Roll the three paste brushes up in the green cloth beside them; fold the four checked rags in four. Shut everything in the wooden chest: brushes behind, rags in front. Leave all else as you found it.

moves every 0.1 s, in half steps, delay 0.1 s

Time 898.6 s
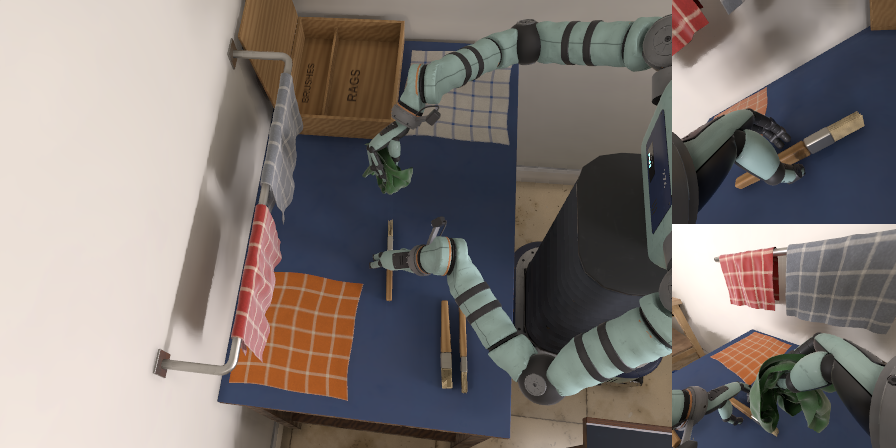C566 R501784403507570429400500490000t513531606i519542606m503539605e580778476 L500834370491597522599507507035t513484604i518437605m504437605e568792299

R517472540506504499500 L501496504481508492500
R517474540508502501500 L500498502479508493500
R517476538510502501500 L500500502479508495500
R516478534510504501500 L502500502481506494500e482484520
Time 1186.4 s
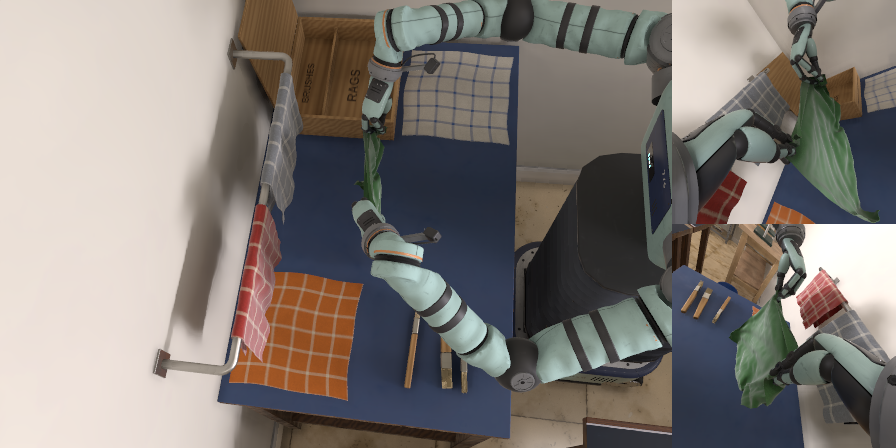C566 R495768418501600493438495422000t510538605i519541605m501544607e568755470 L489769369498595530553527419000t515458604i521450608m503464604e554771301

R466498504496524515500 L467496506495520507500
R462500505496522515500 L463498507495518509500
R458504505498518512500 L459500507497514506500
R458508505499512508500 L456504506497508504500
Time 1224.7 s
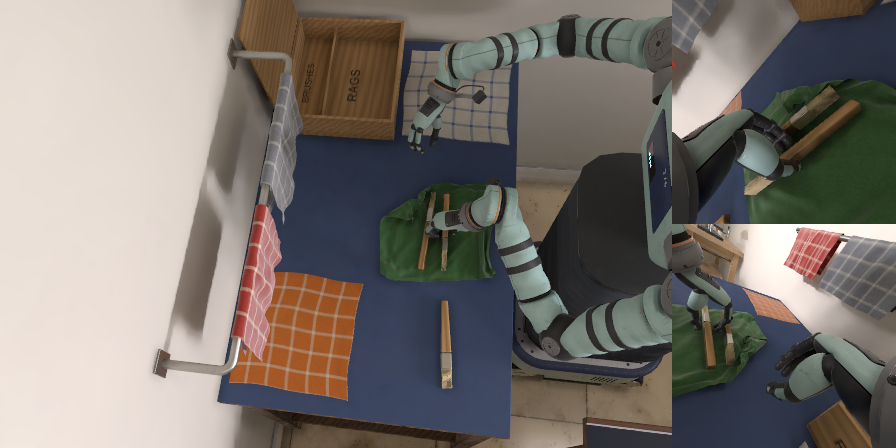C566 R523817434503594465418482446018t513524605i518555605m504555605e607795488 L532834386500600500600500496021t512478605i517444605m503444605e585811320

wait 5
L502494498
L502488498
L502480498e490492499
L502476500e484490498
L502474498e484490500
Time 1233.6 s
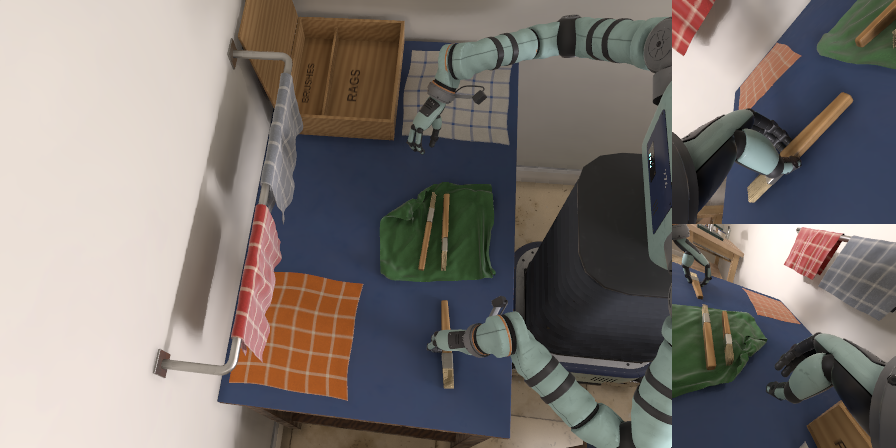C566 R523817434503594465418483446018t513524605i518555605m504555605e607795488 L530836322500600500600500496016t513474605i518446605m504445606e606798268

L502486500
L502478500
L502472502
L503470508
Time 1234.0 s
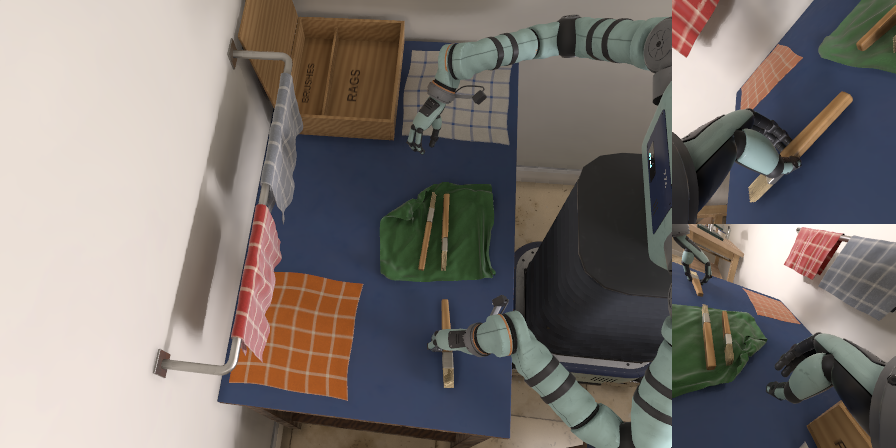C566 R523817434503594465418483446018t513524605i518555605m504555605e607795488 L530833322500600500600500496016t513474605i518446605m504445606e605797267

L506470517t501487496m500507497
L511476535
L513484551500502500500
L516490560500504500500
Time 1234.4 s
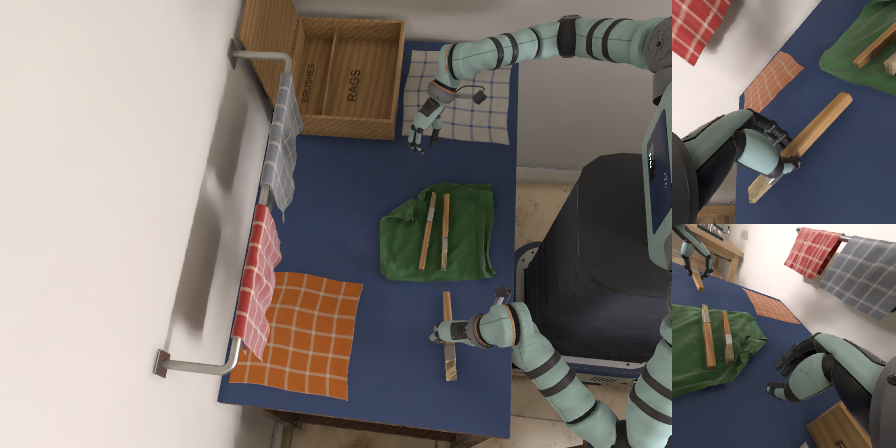C566 R523817434503594465418483446018t513524605i518555605m504555605e607795488 L531828327500600500600500496016t514474605i518446605m504446605e601799271

L518492564500504500500e475522540
L519492566500504500500e475522544
L519492566e478524549
L519492566502504500500
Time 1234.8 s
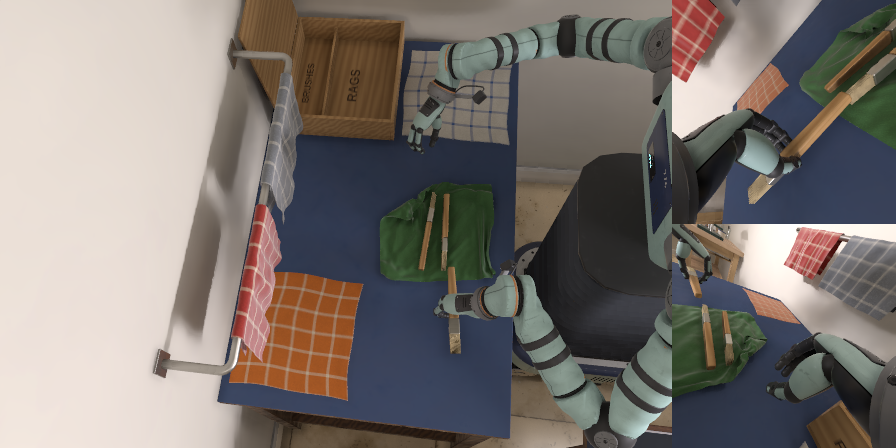C566 R523817434503594465418483446018t513524605i518555605m504555605e607795488 L534827342500600500600500493016t514474605i518446605m504446605e596805281

L519492566
L516496564500502500500
L515500567500504500500
L515502567
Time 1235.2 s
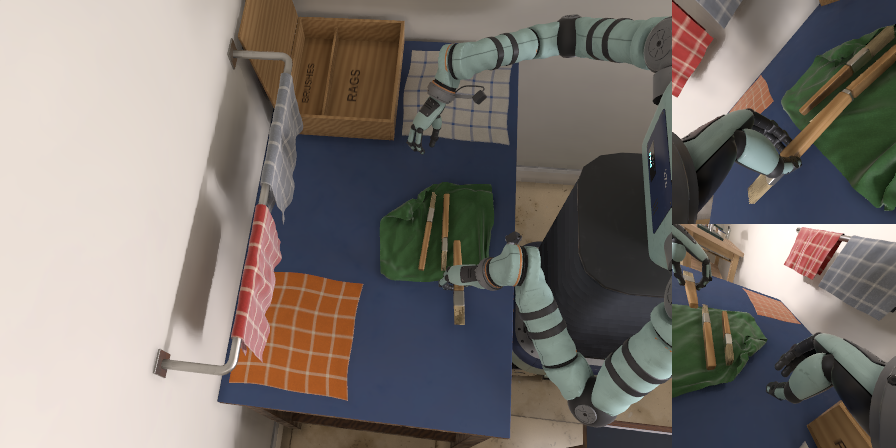C566 R523817434503594465418483446018t513524605i518555605m504555605e607795488 L538826357500600500600500491016t514474605i518446605m504446605e593810294

L513502567
L512504565500502500500e483510555
L512504565e482504551
L512506565502502500500
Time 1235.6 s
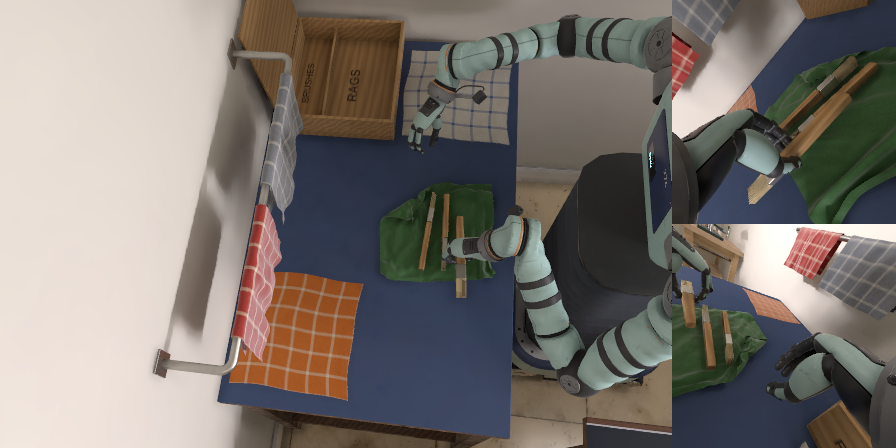C566 R523817434503594465418483446018t513524605i518555605m504555605e607795488 L540828372500600500599500490016t514474605i518446605m504446605e589812307

L512506559502502502500
L510506547
L508508531500502500500
L504514516
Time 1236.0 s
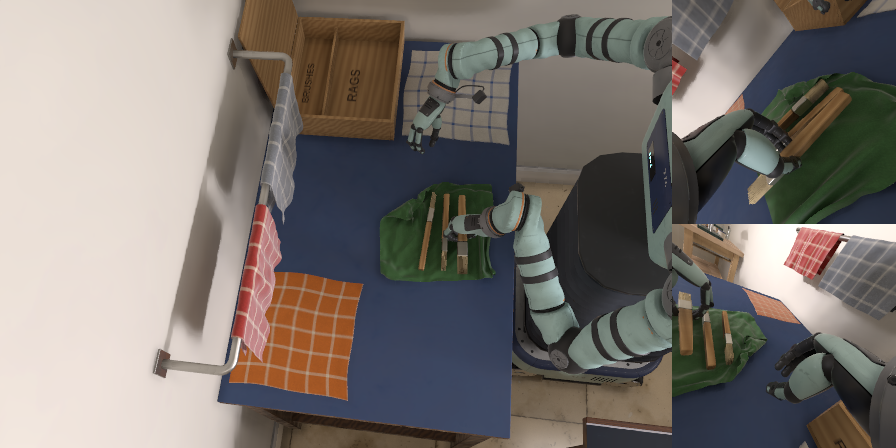C566 R523817434503594465418482446018t513524605i518555605m504555605e607795488 L542830384500600500599500488016t514474605i518446605m504446605e589813316

R502496498 L502516504
L502514498
L502512498
L502510498
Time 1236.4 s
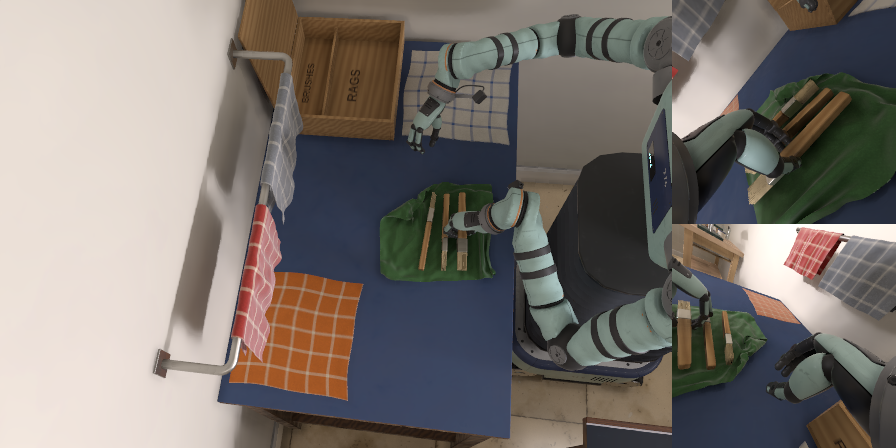C566 R523817434503594465418482446018t513524605i518555605m504555605e607795488 L542834385500600500599500488016t514474605i518446605m504446605e589813315

L502506498
hold
hold
hold
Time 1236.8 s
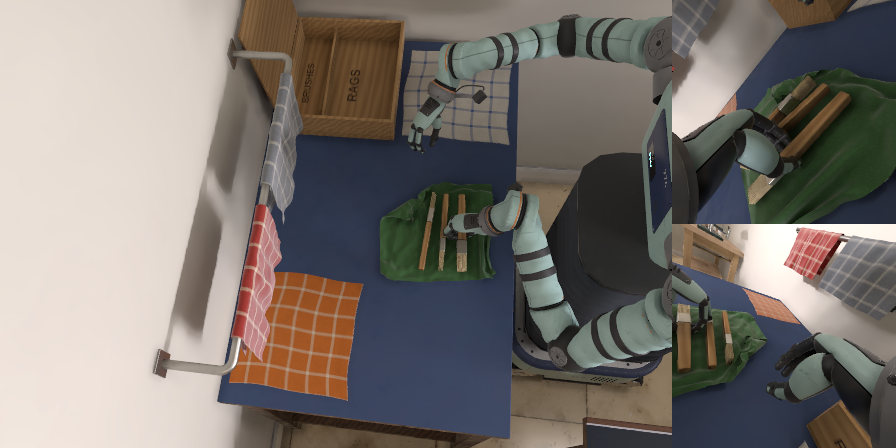C566 R523817434503594465418482446018t513524605i518555605m504555605e607795488 L542835385500600500599500488016t514474605i518446605m504446605e589813314

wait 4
Lt500494499i500504499m500504499
Lt500499500i500501500m500501500
Lt500501500i500499500m500499500
Lt500501500i500498500m500498500
Lt500501500i500497500m500497500
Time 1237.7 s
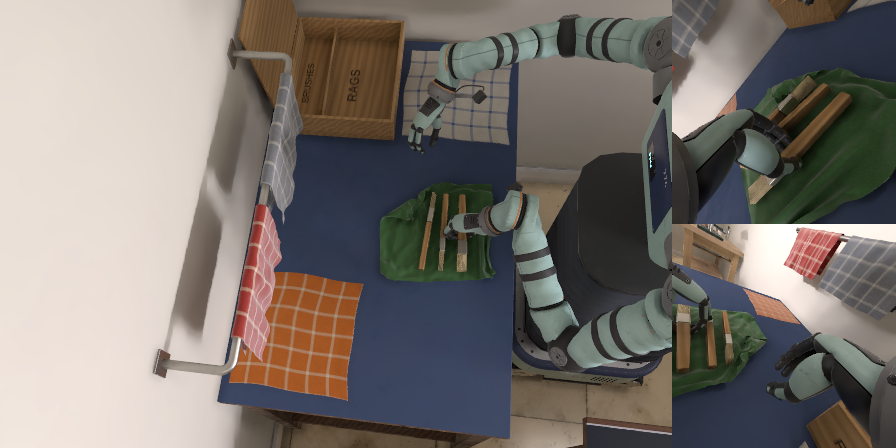C566 R523817434503594465418482446018t513524605i518555605m504555605e607795488 L542835385500600500599500488020t514477605i518444606m503444605e589813314

Lt500502500i500497500m500497500
Lt500505500i500496500m500495500
hold
Lt499503500
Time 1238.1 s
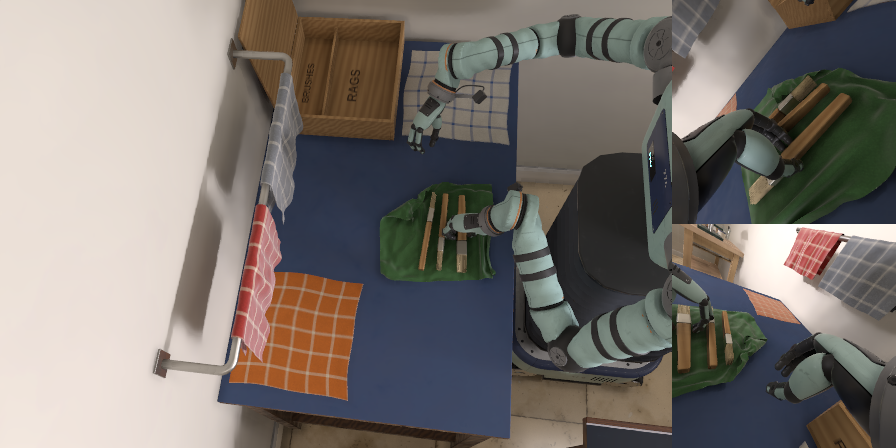C566 R523817434503594465418482446018t513524605i518555605m504555605e607795488 L542835385500600500599500488028t514480605i518440606m503440605e589813314

hold
hold
hold
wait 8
L502496498501500504500t500504500i500496500m500496500
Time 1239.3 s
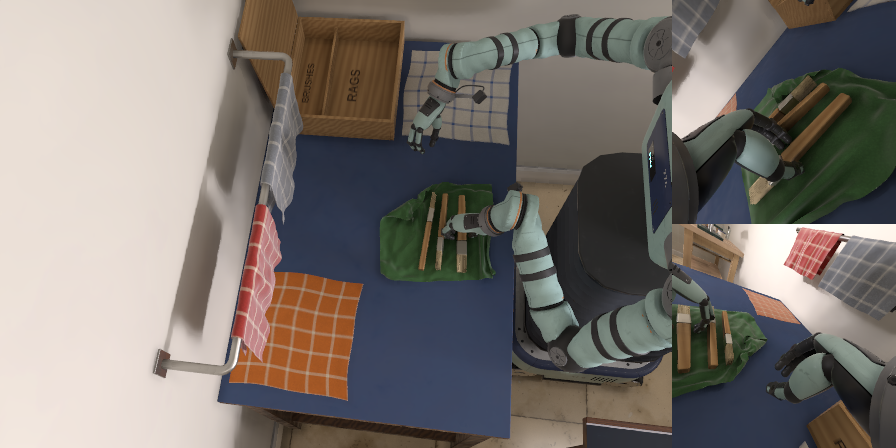C566 R523817434503594465418482446018t513524605i518555605m504555605e607795488 L542835385500600500599500488030t513481605i518440606m503439605e589813314

L502496498501500508500t500506500i500494500m500494500
L504496498502500514500m500495500e492496485
L504494498502500518500m500498500
L504492498503500520500
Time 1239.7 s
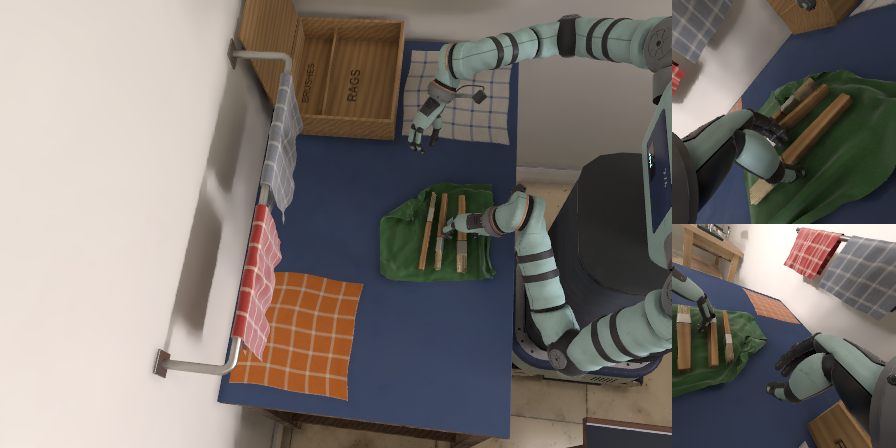C566 R523817434503594465418482446018t513524605i518555605m504555605e607795488 L542835385489599501599512488041t513487605i518434606m503433606e588813312

L504492498503500522500
L504494499505500524500
L504494499505500524500
L504494499503500524500
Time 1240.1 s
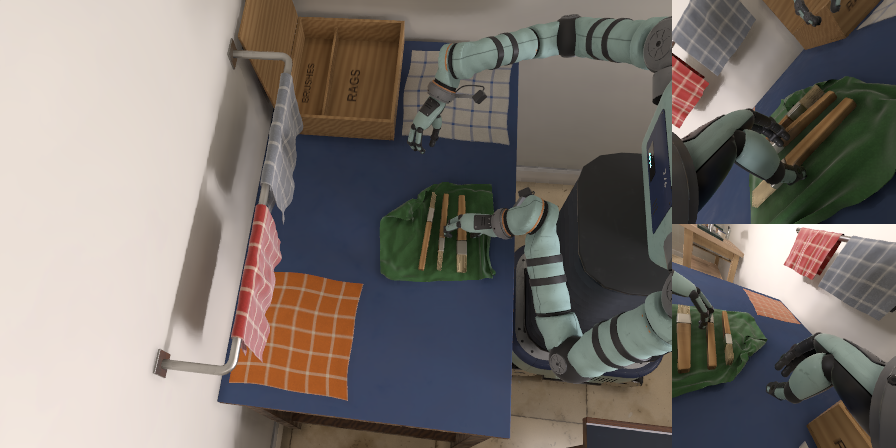C566 R523817434503594465418482446018t513524605i518555605m504555605e607795488 L542834385473596503596527489041t513487605i518434606m503433606e589812308

L504494499503500524500
L504494499503500522500
L504494499503500520500e493494491
L504496499502500514500
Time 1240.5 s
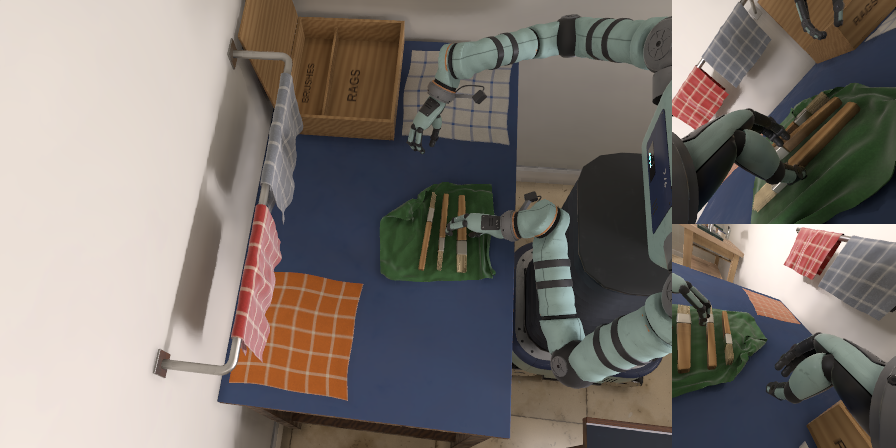C566 R523817434503594465418482446018t513524605i518555605m504555605e607795488 L542833385457590505590543489041t513487605i518434606m503433606e589812306

L502496500501500510500
hold
hold
L500498498
L496498499
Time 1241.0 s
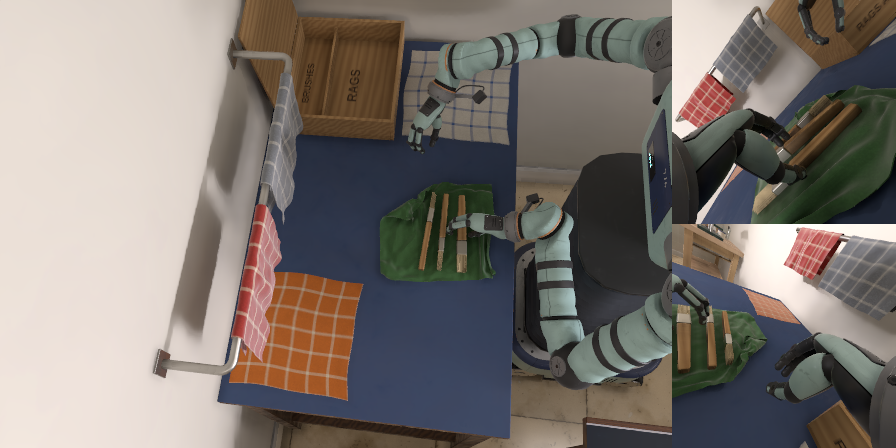C566 R523817434503594465418482446018t513524605i518555605m504555605e607795488 L542832386453588506588547489041t513487605i518434606m503433606e588812306

L492496499
L488496502
L486498502
L486498502
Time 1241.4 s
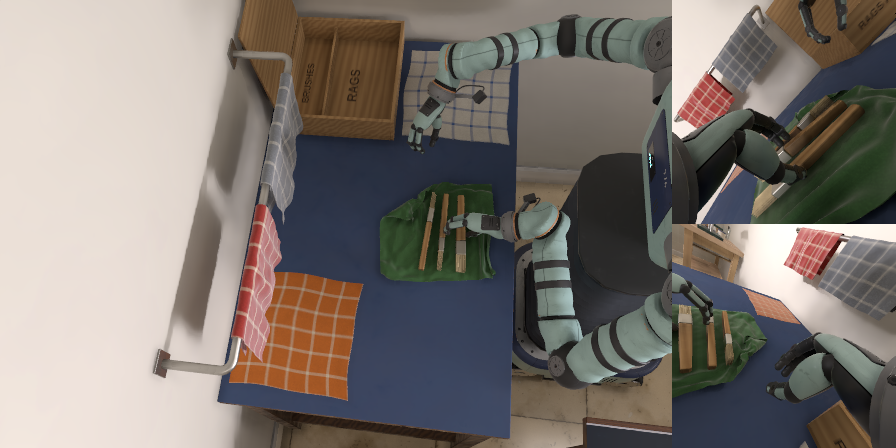C566 R523817434503594465418482446018t513524605i518555605m504555605e607795488 L539832386453588506588547489041t513487605i518434606m503433606e587811306

L484496502
L484496502
L486498500
L486498500
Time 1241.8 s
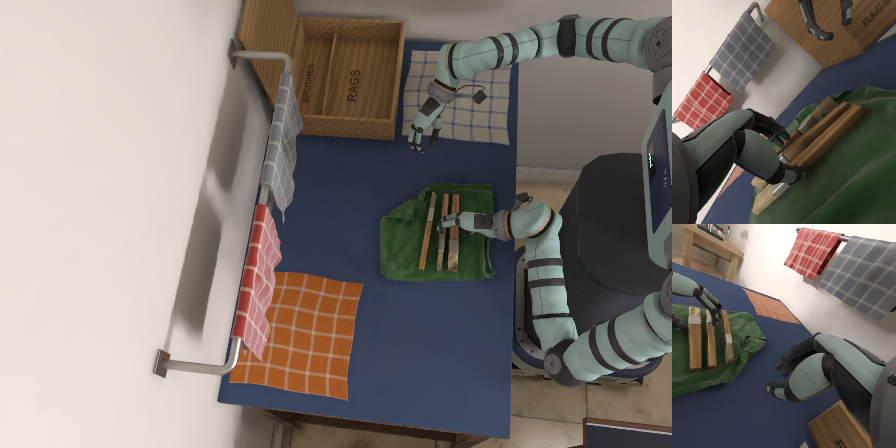C566 R523817434503594465418482446018t513524605i518555605m504555605e607795488 L536832387453588505588547489041t513487605i518434606m503433606e585810307

L484496502
L484496502
L486496502e482488502
L488498502
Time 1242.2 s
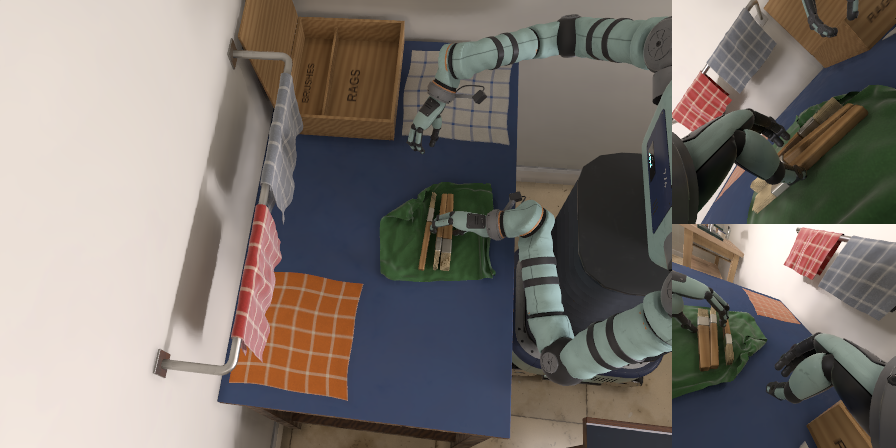C566 R523817434503594465418482446018t513524605i518555605m504555605e607795488 L532832387453588506588547489041t513488605i518434606m503433606e582808308

L490498499
L494496499
hold
hold
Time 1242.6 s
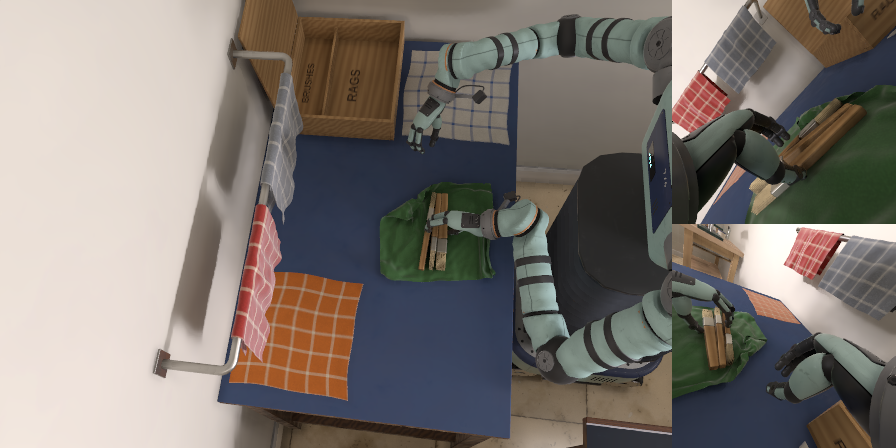C566 R523817434503594465418482446018t513524605i518555605m504555605e607795488 L530832387453588506588547489041t513488605i518434606m503433606e581807308

hold
Rt500495500i500505500m500505500 L504494498t500497500i500501500m500501500
L506492497t500493499i499504500m500502500
L506486497t501488498i499507499m500504499
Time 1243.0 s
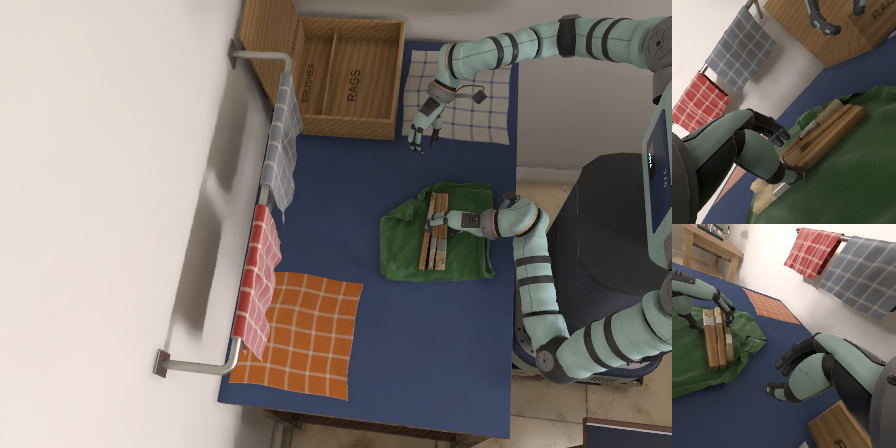C566 R523817434503594465418482446024t513521605i518558605m504558605e607795488 L531832387453588506588547489038t513485605i518435606m503434606e581808308

L505480495502502498500t501486497i500509499m500505499
L500474488503506492500t500503500i501500500m500502500
L491468479502508488500t499507501i500497500
R499496494 L481464474504510483500
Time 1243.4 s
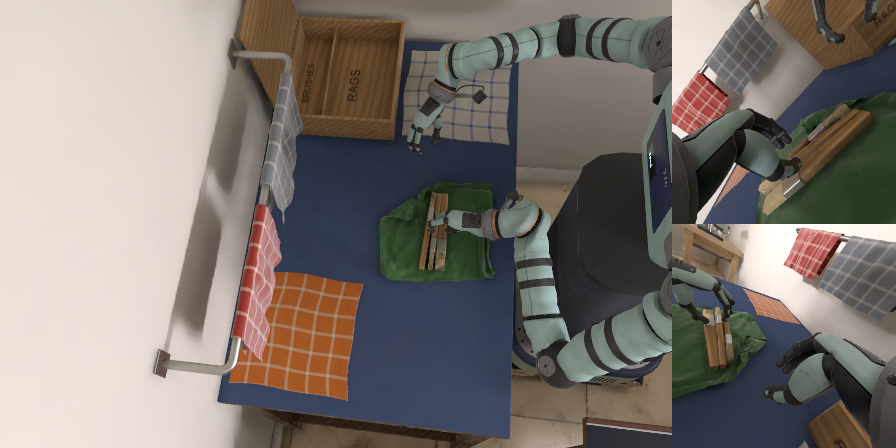C566 R523817434503594465418482446028t513519605i518560605m504560605e607795488 L530826384460591509590541486031t513482604i518438605m503438605e580806304

R497498490500502500500 L470466470505514479500e464458456
R494498483502504500500 L459474467505514479500e459446451
R489500475504506499500 L453482466503514477500
R486500468506508499500 L447490464503514477500
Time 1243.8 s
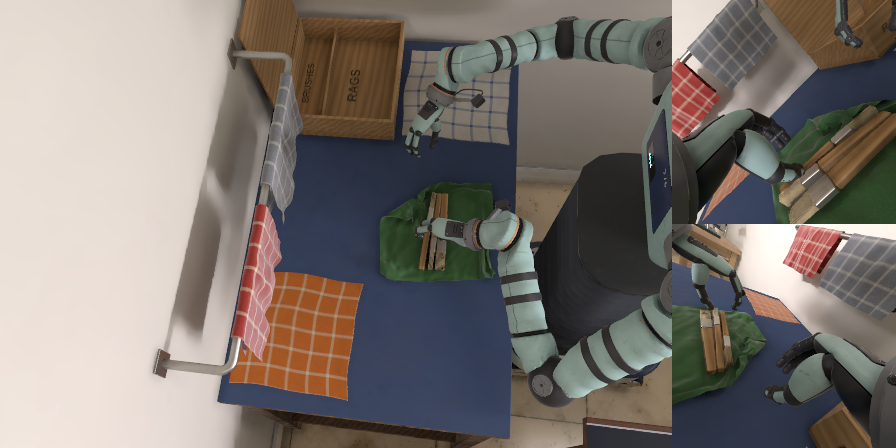C566 R521817430502594466416484448028t513519605i518560605m504560605e605795486 L522822378475596515594528478034t513484604i517437605m503437605e573795294

R485500464506508499500 L443494465503514477500
R483500462506508499500 L443496467503514479500
R483500462506508499500 L446500469503512479500
R484504458506510499500 L448508474502510482500
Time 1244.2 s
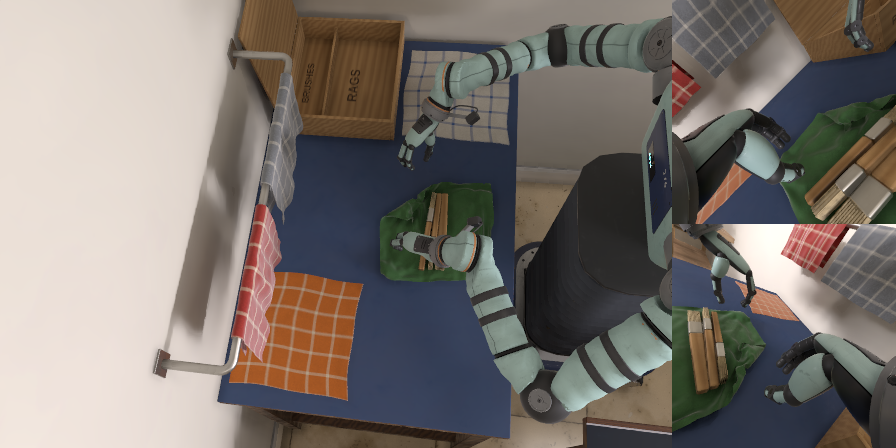C566 R517818421501596471412487454028t513519605i518560605m504560605e600796481 L508823371495598519594511468034t513484604i517437605m503437605e567784288

R486508453508510499500 L453514480502508484500
R486508453508510499500 L460518483500508486500
R488510457506510499500 L464520488499506490500
R492506467506508499500 L473514493499504494500
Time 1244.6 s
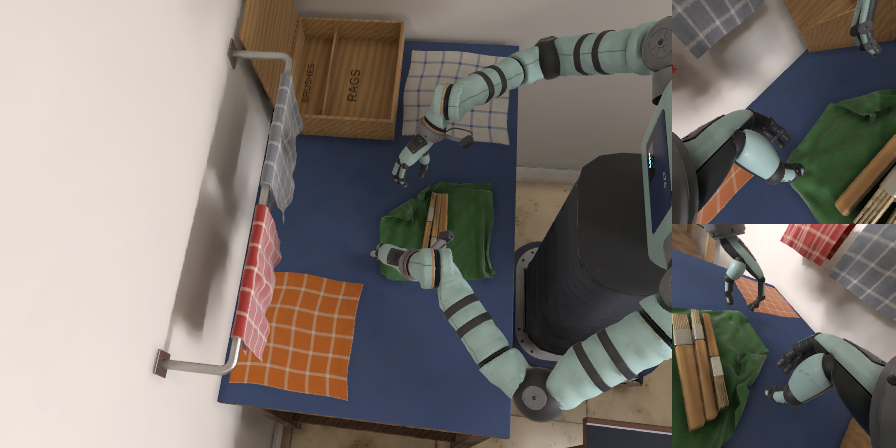C566 R514821412501597476409491460028t513519605i518560605m504560605e594797473 L500827367506598519593501463034t513484604i517437605m503437605e563780290

R495502478 L485506496499502496500
R499500490502502500500 L496500499500500498500
hold
L502498500
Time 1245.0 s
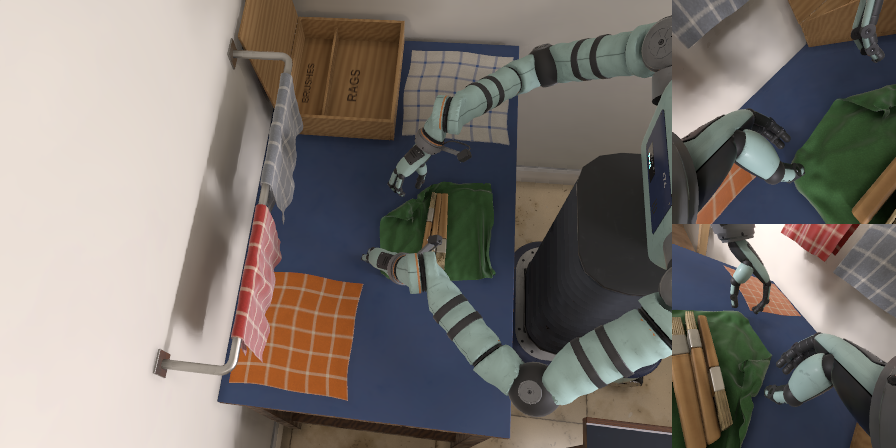C566 R513822410501597478408492461028t513519605i518560605m504560605e593798471 L498828367508598519593500463034t513484604i517437605m503437605e562779291

hold
R502496500
hold
hold
L504498501
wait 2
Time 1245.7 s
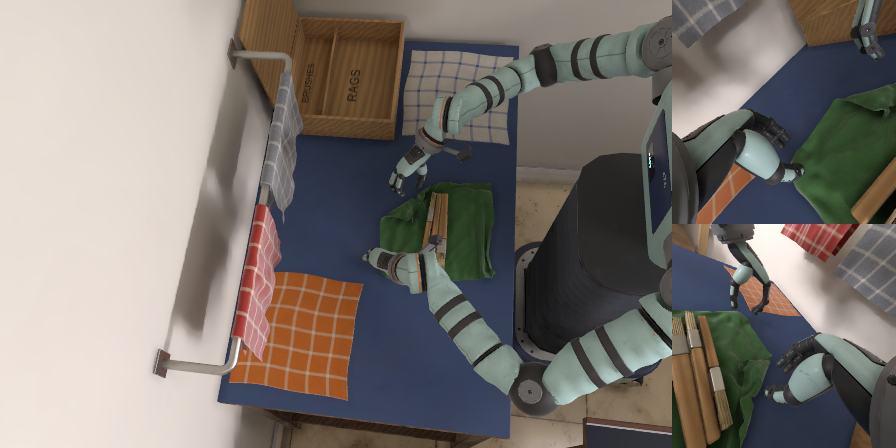C566 R513822410501597478408492461028t513519605i518560605m504560605e593798471 L498828367508598519593500463034t513484604i517437605m503437605e562780291

hold
R498502496502504500500t500501500i500499500m500499500 Lt500499500i500501500
R493506489504508499500 L504498499498498500500t500495499i500502500m500502499
R487512479504510498500 L506500499496498501500t500497500i500501500m500502500
R483516476505514495500 L508502501496496502500m500501500
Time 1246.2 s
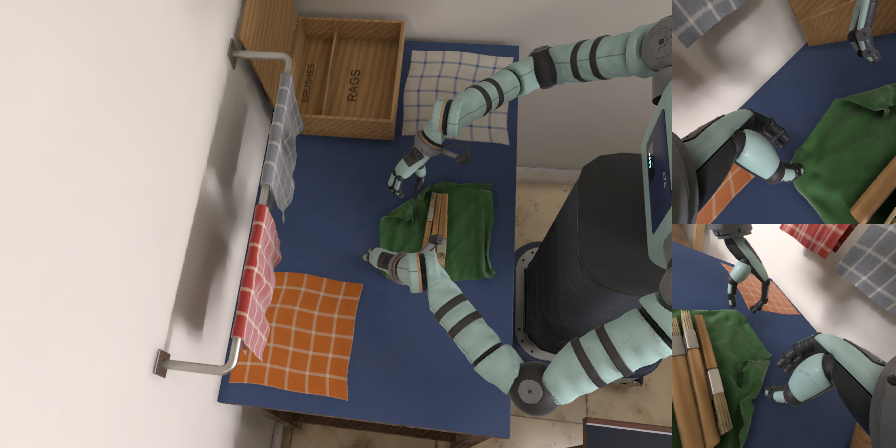C566 R511823408500598479407493465026t513520605i518559605m504559605e591798467 L499829367507598518593500463030t513481604i517438605m503438605e562780291

R481518474507516495500 L508502503496496502500t501495499i500503500m500502500
R483516474508516497500 L508502501494496503500t500501500i500499500m500500501
R483516474508514497500 L508504501494496503500t500496500i500502500m500502500
R485516478506514497500 L508504501t500503501m500501500
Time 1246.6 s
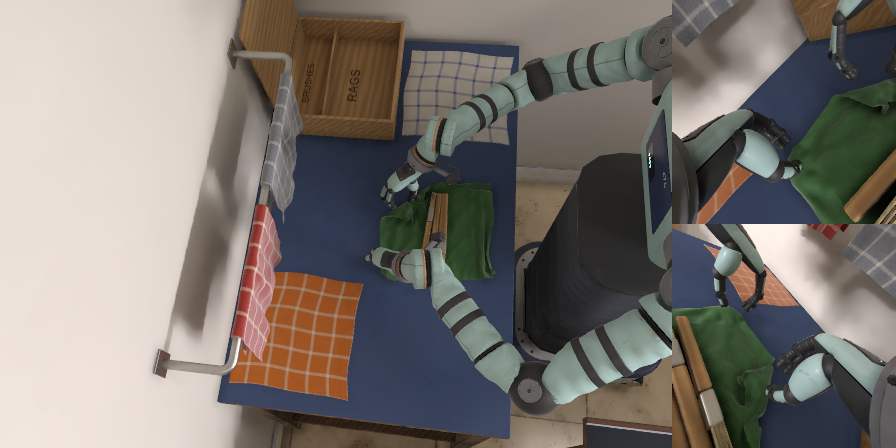C566 R506828402503599485403499477026t513520605i518559605m504559605e586798459 L500830367505599514594500467027t513479604i517439605m503440606e563781292

R492516487504510498500 L506506501498498500500
R497514494 L504510501
R500514498 L504512501t500501500
R502514502 L502512502
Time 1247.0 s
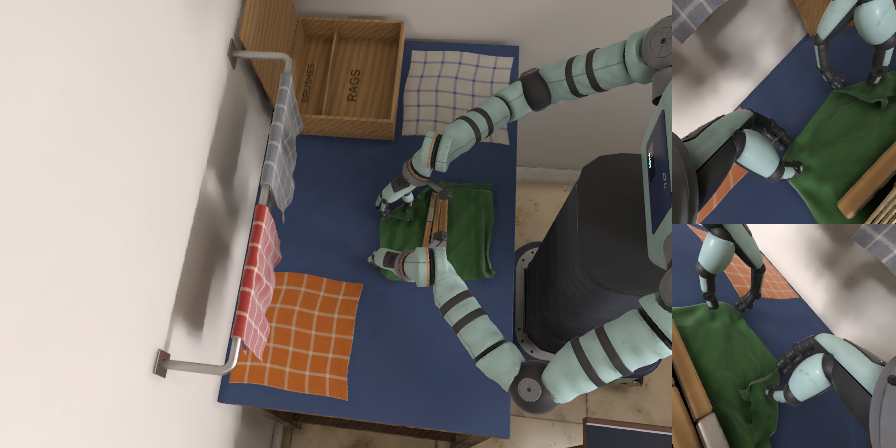C566 R505832400503599486402501481026t513520605i518559605m504559605e585798455 L501833367505599513595500467028t513481605i517441605m503441605e563782293

R504514501 L502512502
R502514502 L502512500
R502510502 L502510500
R502506500 L502506500
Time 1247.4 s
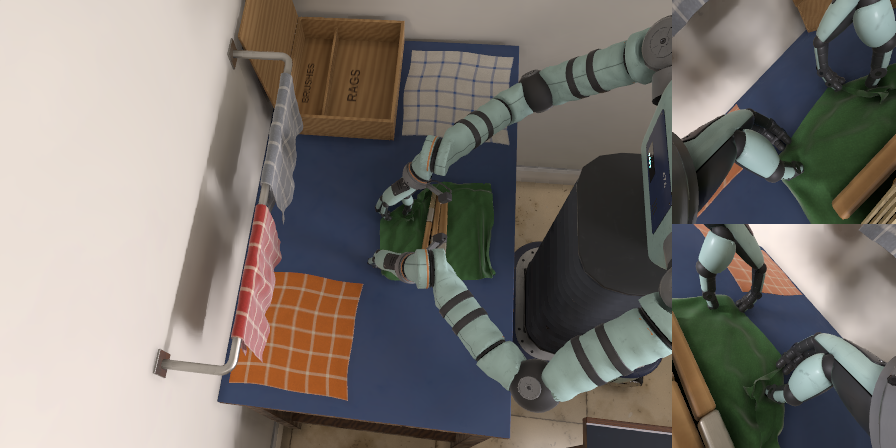C566 R505836400503599486402500481026t513520605i518559605m504559605e586799455 L501836367505599513595500467028t513481605i517441605m503441605e564784293

R502504500
hold
Lm500499501
hold
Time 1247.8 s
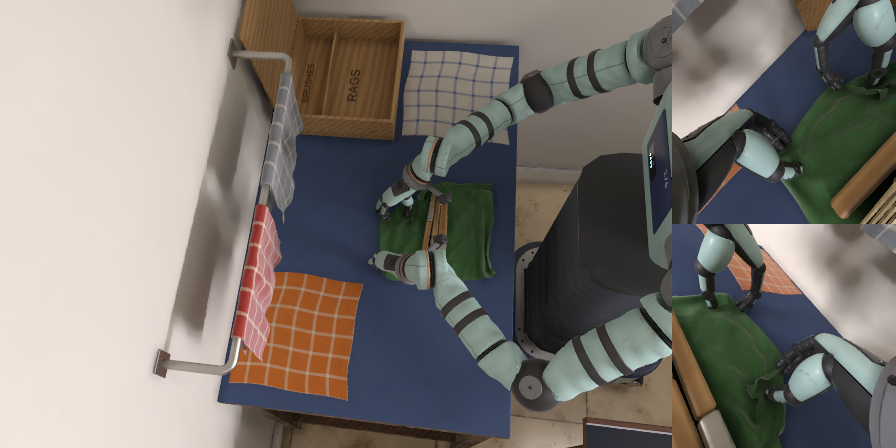C566 R505836400503599486402500481026t513520605i518559605m504558605e586799455 L501836367504599514595500467027t513481605i517441605m504441605e564784294

Rt500503500i500498500m500499501 Lt500497500i500501501m500502501
Rt500505500i500495500m500496501 Lt500495500i500503501m500504501
Rt500505500 Lt500495500i500504500
Rt500505500i500495500m500496501 Lt500495500i500506500m500505500
Rt500505500i500495500m500496501 Lt500496500i500506500m500505500
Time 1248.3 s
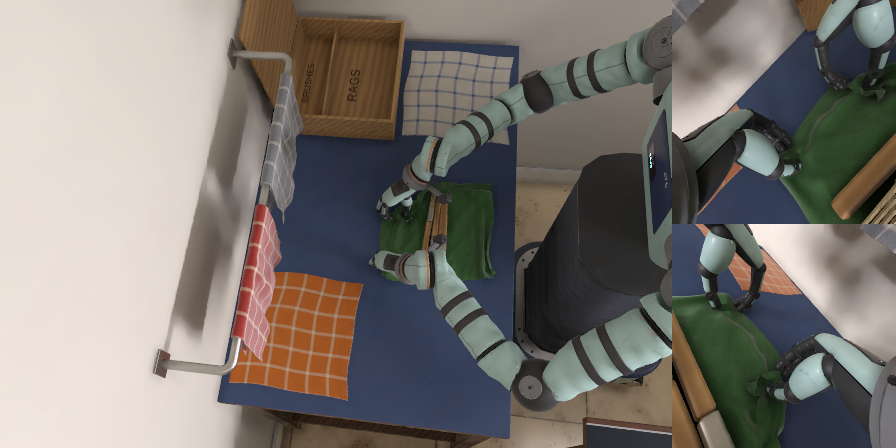C566 R505836400503599486402500481017t513524605i518554605m504554605e586799454 L500836367504599514595500467018t513476605i517445605m504445605e564784294

Rt500505500i500495500m500496501 Lt500496500i500506500m500505500
Rt500506500i500495500m500496500 Lt500495500i500506500m500504501
Rt500506500i500495500m500496500 Lt500495500i500506500m500504501
Rt500506500i500495500m500496501 Lt499495500i500506500m500504501
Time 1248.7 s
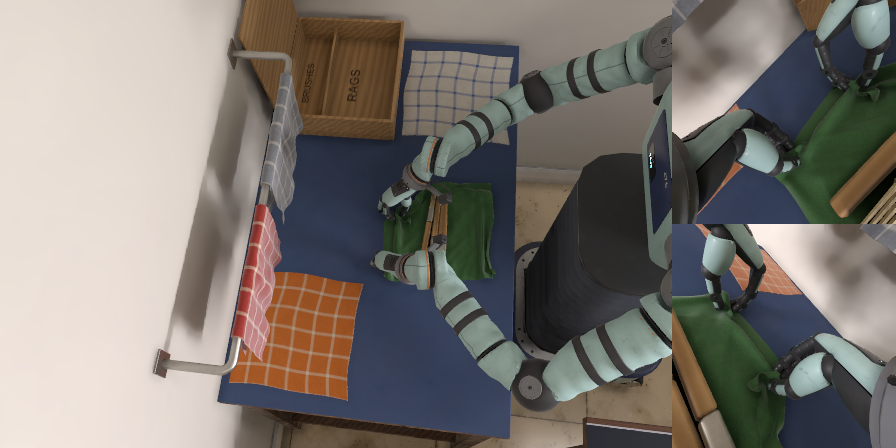C566 R505836400503599486402500481007t513529605i518548606m504549605e586799454 L501836367504599514595500467007t513471605i517452606m504451605e564784294

Rt500507499i500494500m500496500 Lt499495499i500507499m500504500
Rt500508499i500494499m500495500 Lt500495500i500507499m500504501
Ri500493498m500495500 Lt500494499i500506498m500504500
Rt500503499 Lt500494500m500505500
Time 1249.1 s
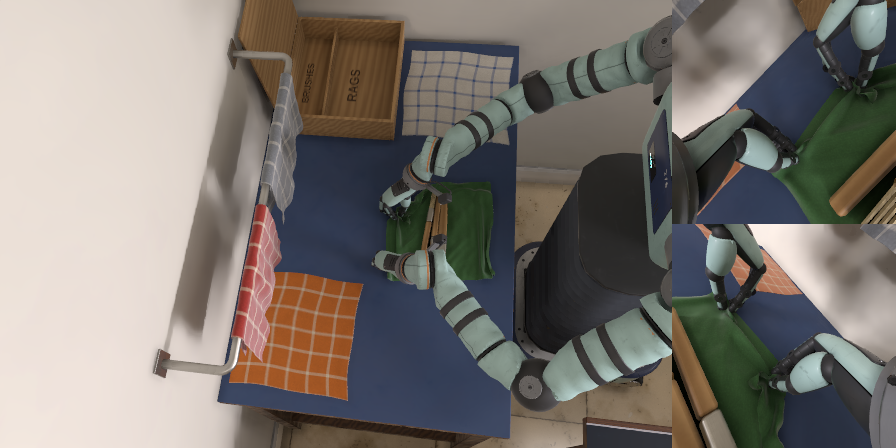C566 R505836400503599486402500481000t513531606i518544606m504544605e586799454 L500836367504599514595500467000t513469605i518457606m504455605e564784294

Ri499498500m500495500 Lt500498499i500503499m500505500
Rt500508498i499497499m500499499 Lm500505500
Rt500513497i499495498m500499499 Lt500492498i500503499m500501499
Rt501517495i499492497m500498498 Lt500486496i499505498m500501498
